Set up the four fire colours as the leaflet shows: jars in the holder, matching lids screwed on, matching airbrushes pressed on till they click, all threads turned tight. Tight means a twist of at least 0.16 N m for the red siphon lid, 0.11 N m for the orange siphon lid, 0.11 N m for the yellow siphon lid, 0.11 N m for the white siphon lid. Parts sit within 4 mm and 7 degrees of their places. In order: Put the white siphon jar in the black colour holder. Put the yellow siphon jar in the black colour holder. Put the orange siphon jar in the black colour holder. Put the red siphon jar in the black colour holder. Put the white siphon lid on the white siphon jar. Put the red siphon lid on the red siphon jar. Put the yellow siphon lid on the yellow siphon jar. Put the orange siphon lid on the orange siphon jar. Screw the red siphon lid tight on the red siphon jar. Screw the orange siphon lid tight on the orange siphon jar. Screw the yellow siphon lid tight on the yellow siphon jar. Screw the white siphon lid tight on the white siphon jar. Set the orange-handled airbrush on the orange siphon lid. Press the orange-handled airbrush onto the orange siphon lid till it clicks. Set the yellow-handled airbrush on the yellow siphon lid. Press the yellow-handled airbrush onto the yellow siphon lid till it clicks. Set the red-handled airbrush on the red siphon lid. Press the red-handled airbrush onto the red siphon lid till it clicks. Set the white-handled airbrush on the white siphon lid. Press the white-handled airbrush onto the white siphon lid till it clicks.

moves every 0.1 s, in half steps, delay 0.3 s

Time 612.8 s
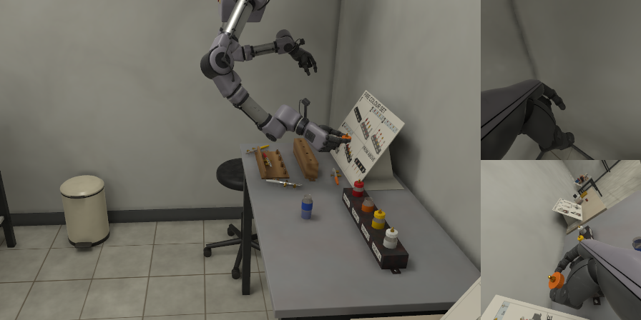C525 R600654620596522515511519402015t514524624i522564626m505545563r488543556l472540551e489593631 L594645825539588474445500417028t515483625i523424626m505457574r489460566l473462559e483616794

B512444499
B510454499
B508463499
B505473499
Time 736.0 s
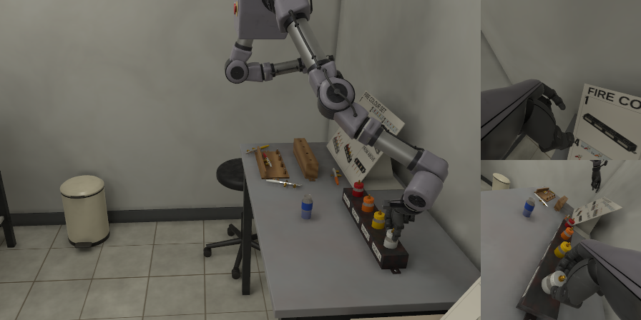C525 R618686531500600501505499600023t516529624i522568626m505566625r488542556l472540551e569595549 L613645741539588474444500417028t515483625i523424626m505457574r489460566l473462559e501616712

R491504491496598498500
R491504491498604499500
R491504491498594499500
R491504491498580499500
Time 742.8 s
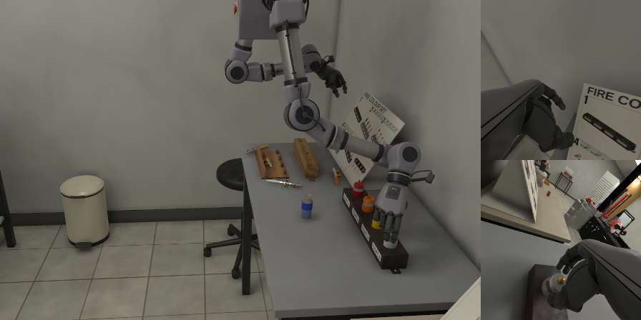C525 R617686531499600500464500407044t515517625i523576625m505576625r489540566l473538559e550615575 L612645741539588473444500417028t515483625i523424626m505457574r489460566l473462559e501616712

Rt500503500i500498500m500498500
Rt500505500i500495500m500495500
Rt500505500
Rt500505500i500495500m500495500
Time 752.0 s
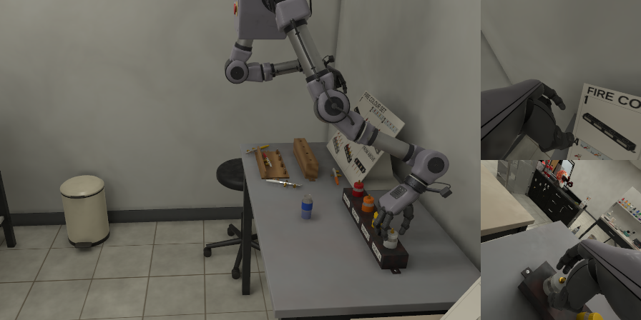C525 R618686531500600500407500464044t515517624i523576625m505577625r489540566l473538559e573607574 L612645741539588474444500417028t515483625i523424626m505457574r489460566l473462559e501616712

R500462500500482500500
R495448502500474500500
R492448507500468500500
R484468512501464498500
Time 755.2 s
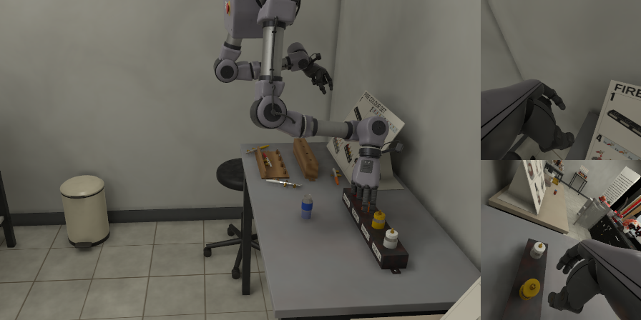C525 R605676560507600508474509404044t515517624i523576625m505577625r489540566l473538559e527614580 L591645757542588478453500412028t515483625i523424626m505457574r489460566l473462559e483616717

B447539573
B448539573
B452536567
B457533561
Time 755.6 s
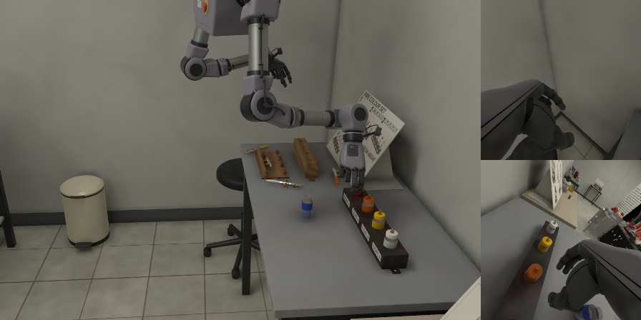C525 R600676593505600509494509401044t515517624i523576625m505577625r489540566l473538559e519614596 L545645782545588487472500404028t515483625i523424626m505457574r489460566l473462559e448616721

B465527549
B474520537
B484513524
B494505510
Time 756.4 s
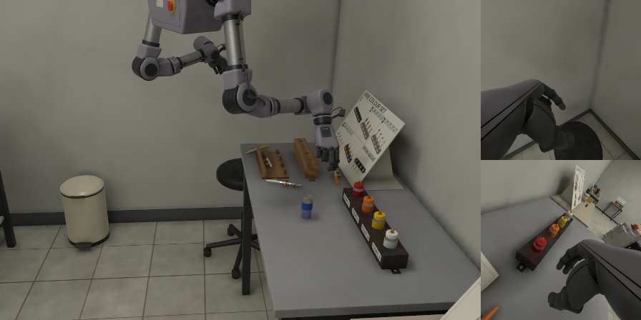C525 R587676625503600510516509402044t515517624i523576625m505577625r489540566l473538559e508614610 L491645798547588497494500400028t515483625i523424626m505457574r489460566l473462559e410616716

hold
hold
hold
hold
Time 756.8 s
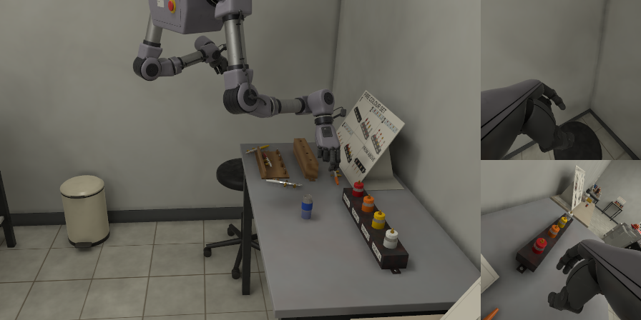C525 R587676625503599510516509402044t515517624i523576625m505577625r489540566l473538559e508614610 L492645798547588497494500400028t515483625i523424626m505457574r489460566l473462559e411616716

hold
hold
hold
hold
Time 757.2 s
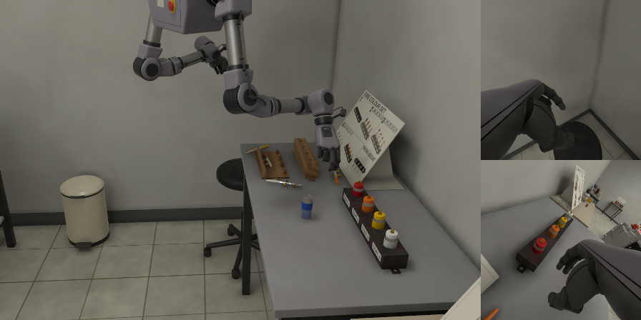C525 R587676625503599510516509402044t515517624i523576625m505577625r489540566l473538559e508614610 L491645798547588497494500400028t515483625i523424626m505457574r489460566l473462559e411616716

hold
hold
Rt500499501i500502501m500499500
Rt500492502i501510502m500488495
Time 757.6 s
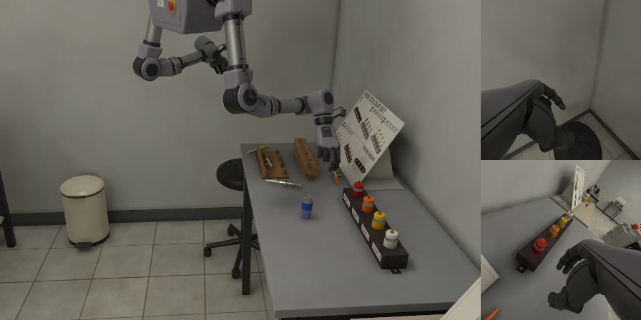C525 R587676625503599510516509402044t515517624i523576625m505577625r489540566l473538559e508614610 L491645798547588497494500400028t515483625i523424626m505457574r489460566l473462559e411616716

Rt500482501i502518501m500472476
Rt500477499i502524498m500471461
Rt500478497i502518497m500481459
Ri501511498m500495477
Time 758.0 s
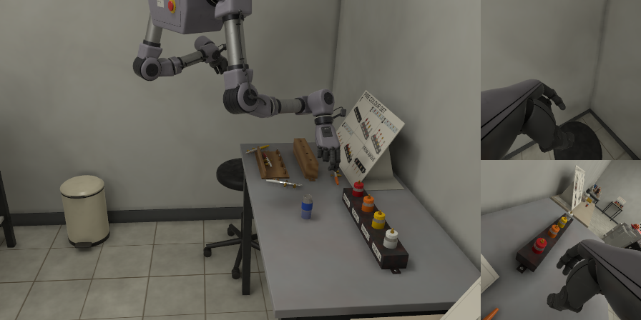C525 R587676625503599510516509402050t515509626i524586627m505562618r489540566l473538559e508614610 L491645798547588497494500400028t515483625i523424626m505457574r489460566l473462559e411616716

Rm500497491
Rt500498500m500499495
hold
Rt500507502i500499501
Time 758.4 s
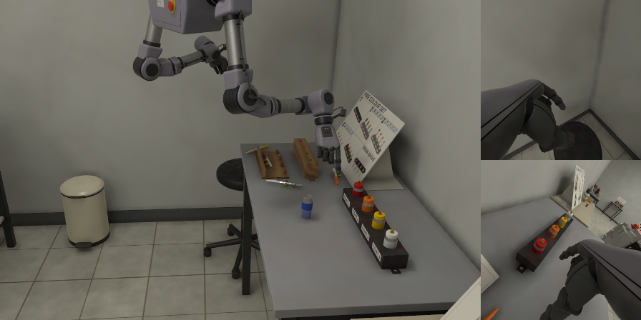C525 R587676625503599510516509402072t515488623i526605624m505544579r489540566l473538559e508614610 L491645798547588497494500400028t515483625i523424626m505457574r489460566l473462559e411616716

R502506508500494500500t500511501i499495501
R507512517498484499500t500513501i499493501
R510518528496474498500t500511501i499491501
R515524535496468498500t500507500i499490500
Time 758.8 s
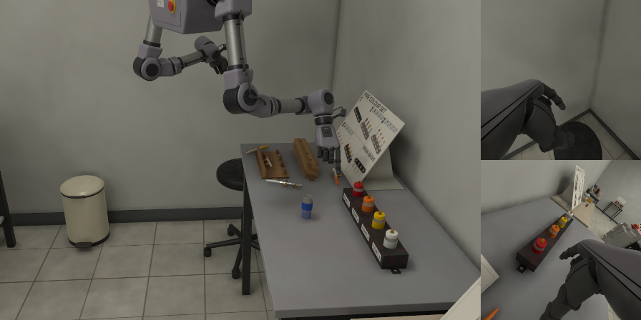C525 R587676625502599510518509402066t515492624i526603625m505543575r489540566l473538559e508614611 L491645798547588497494500400028t515483625i523424626m505457574r489460566l473462559e411616716

R517528541496464498500t500503499i499490497
R517528541495462497500t500501497i499489492
R515528540496462495500t500504493i499490488
R516528543497462496500t500508489i499490487
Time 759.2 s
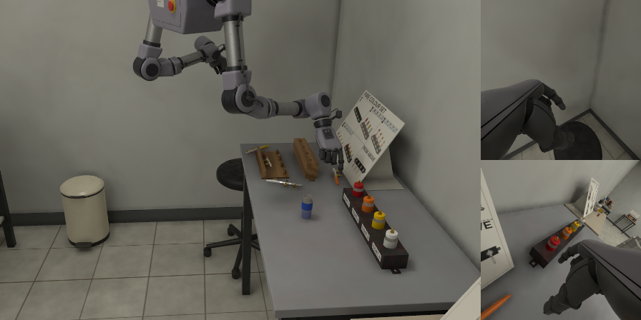C525 R590681632501600508539506408047t515504625i524590625m505543575r489540566l473538559e506617618 L491645798547588497494500400028t515483625i523424626m505457574r489460566l473462559e411616716

R516528543496462498500t500509485i499491491
R517528541496462498500t500510489i499491496
R516528543497462496500t500510494i499493499
R515528540497462496500t500511498
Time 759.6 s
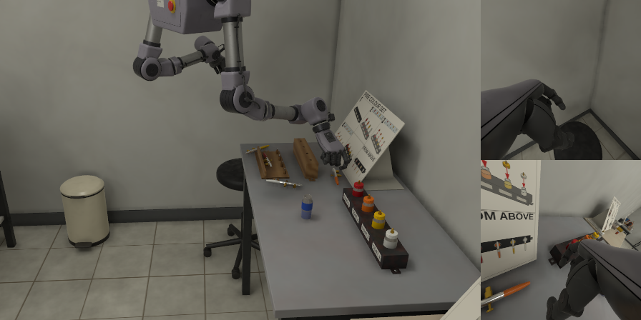C525 R593687641501600505563503422032t515512614i524576610m505543575r489540566l473538559e504618624 L491645798547588497494500400028t515483625i523424626m505457574r489460566l473462559e411616716

R515528540497464496500t500506500i499496500
R517528541497462496500
R515528540495462497500
R514528537496464498500t500501500
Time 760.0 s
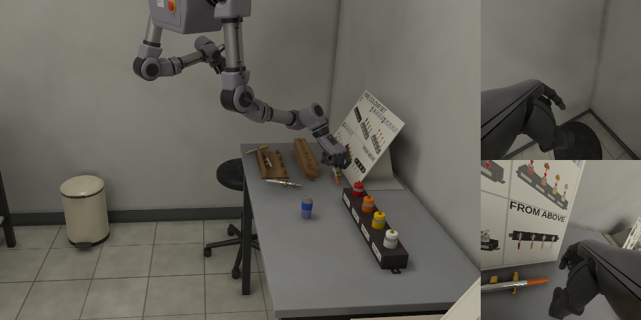C525 R596693649502600502582500442017t515524608i523569609m505543575r489540566l473538559e505619629 L491645798547588497494500400028t515483625i523424626m505457574r489460566l473462559e411616716

R511522533499472497500
R508514523499480497500t500501500
R505508512498488499500t500499499i500498499m500500499
Rt500499500i500499500
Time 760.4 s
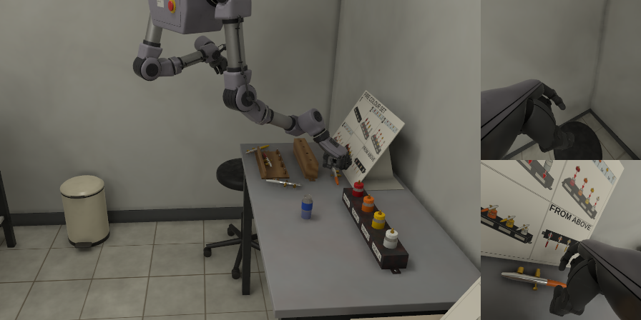C525 R600699657503600500594497465015t515525609i523567610m505543575r489540566l473538559e507619634 L491645798547588497494500400028t515483625i523424626m505457574r489460566l473462559e411616716

Rt500501500i500501500
Ri500501500
Ri500501500
hold
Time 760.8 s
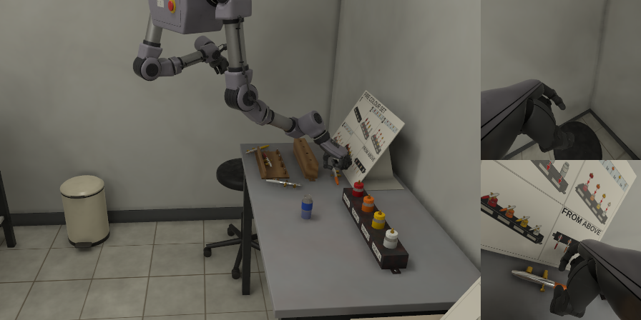C525 R600700659503600499595497470015t515525608i523566609m505543574r489540566l473538559e507619634 L491645798547588497494500400028t515483625i523424626m505457574r489460566l473462559e411616716

hold
hold
hold
R501500498
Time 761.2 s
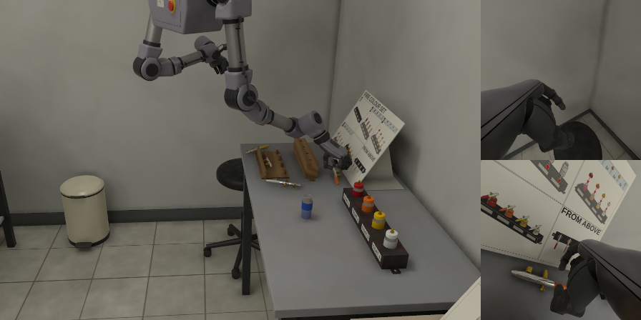C525 R600700659503600500595497470014t515526608i523567609m505543574r489540566l473538559e507619634 L491645798547588497494500400028t515483625i523424626m505457574r489460566l473462559e411616716

hold
hold
hold
hold
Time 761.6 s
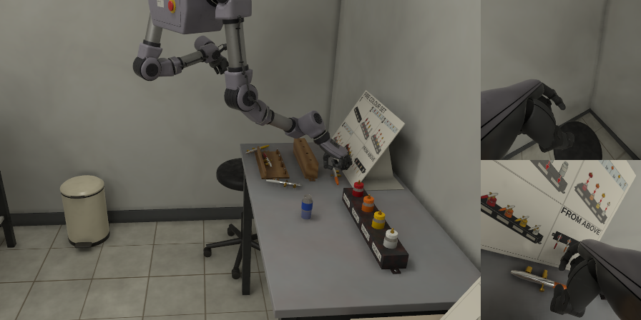C525 R600700658503600500595497470014t515526608i523567609m505543574r489540566l473538559e507619634 L491645798547588497494500400028t515483625i523424626m505457574r489460566l473462559e411616716

hold
hold
hold
hold
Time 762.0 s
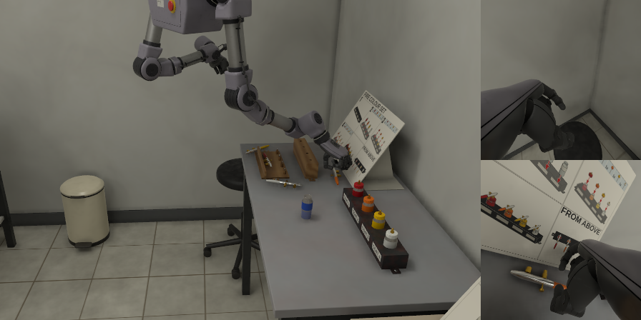C525 R600700658503600500595497470014t515526608i523567609m505543574r489540566l473538559e507619634 L491645798547588497494500400028t515483625i523424626m505457574r489460566l473462559e411616716

hold
hold
hold
hold
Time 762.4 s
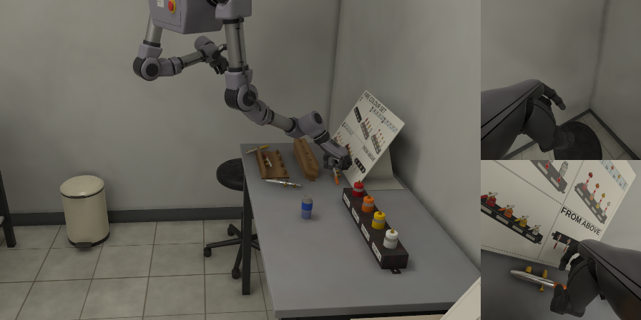C525 R600700658503600500595497470014t515526608i523567609m505543574r489540566l473538559e507619634 L491645798547588497494500400028t515483625i523424626m505457574r489460566l473462559e411616716

hold
hold
hold
hold
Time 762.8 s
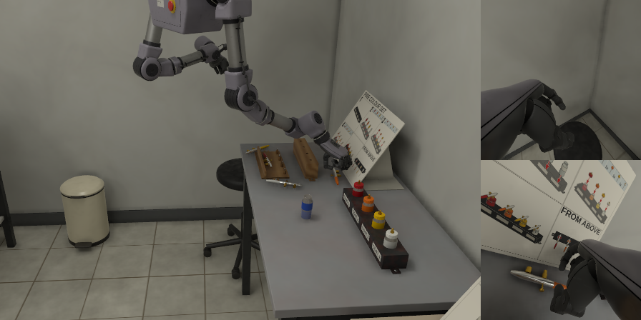C525 R600700659503600500595497470014t515526608i523567609m505543574r489540566l473538559e507619634 L491645798547588497494500400028t515483625i523424626m505457574r489460566l473462559e411616716

hold
hold
hold
hold
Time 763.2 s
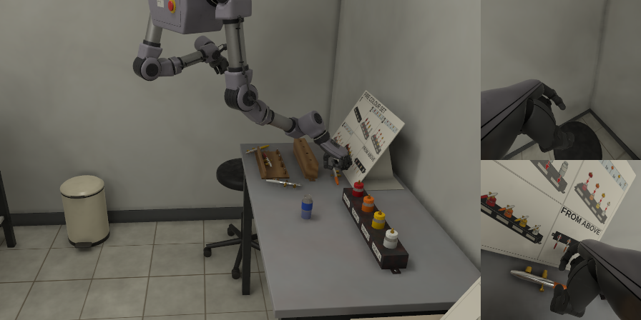C525 R600700659503600500595497470014t515526608i523567609m505543574r489540566l473538559e507619634 L491645798547588497494500400028t515483625i523424626m505457574r489460566l473462559e411616716

hold
hold
hold
hold
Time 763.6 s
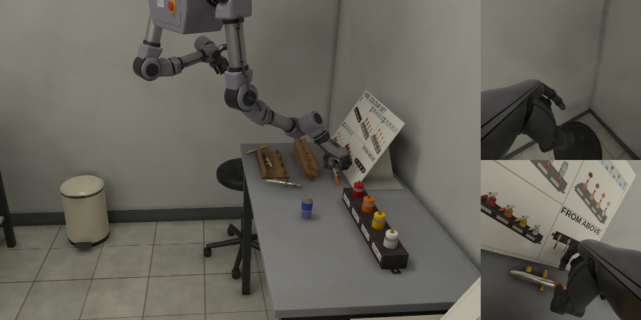C525 R600700659503600500595497470014t515526608i523567609m505543574r489540566l473538559e507619634 L491645798547588497494500400028t515483625i523424626m505457574r489460566l473462559e411616716

hold
hold
hold
hold
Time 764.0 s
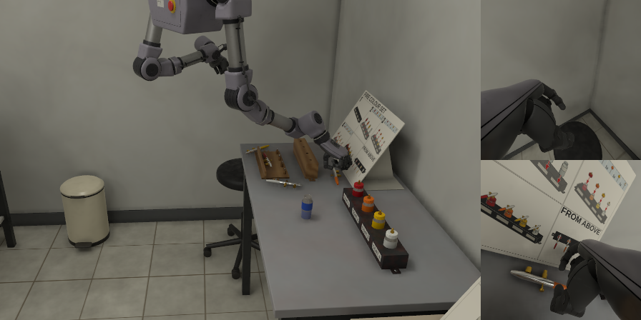C525 R600700659503600500595497470014t515526608i523567609m505543574r489540566l473538559e507619634 L491645798547588497494500400028t515483625i523424626m505457574r489460566l473462559e411616716

hold
hold
hold
hold
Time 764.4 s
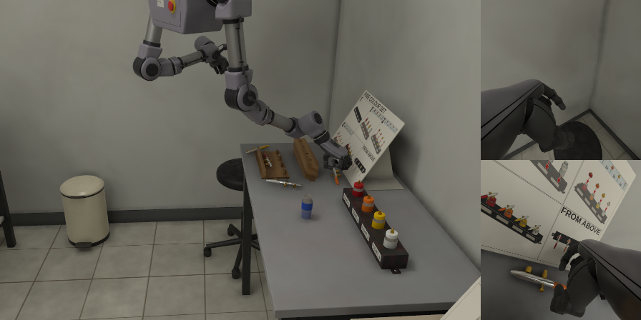C525 R600700659503600500595497470014t515526608i523567609m505543574r489540566l473538559e507619634 L491645798547588497494500400028t515483625i523424626m505457574r489460566l473462559e411616716

hold
hold
hold
hold
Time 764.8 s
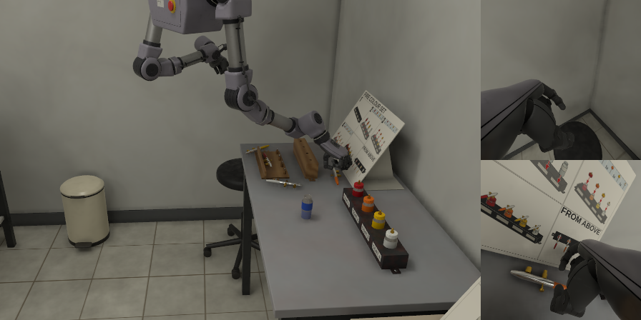C525 R600700659503600500595497470014t515526608i523567609m505543574r489540566l473538559e507619634 L491645798547588497494500400028t515483625i523424626m505457574r489460566l473462559e411616716

hold
hold
hold
hold
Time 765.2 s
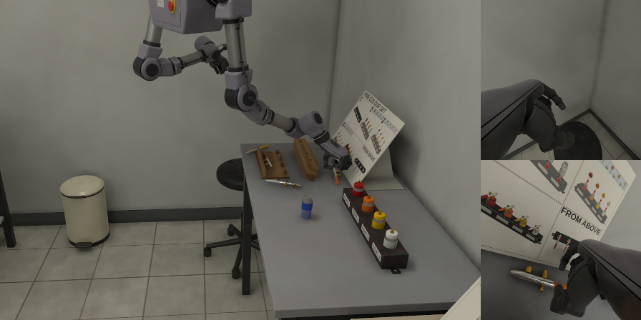C525 R600700659503600500595497470014t515526608i523567609m505543574r489540566l473538559e507619634 L491645798547588497494500400028t515483625i523424626m505457574r489460566l473462559e411616716

hold
hold
hold
hold
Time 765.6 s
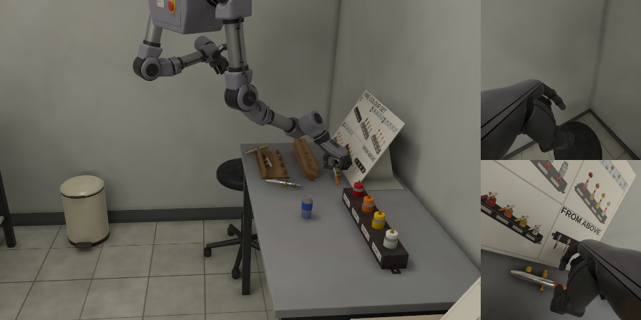C525 R600700659503600500595497470014t515526608i523567609m505543574r489540566l473538559e507619634 L491645798547588497494500400028t515483625i523424626m505457574r489460566l473462559e411616716

hold
hold
hold
hold
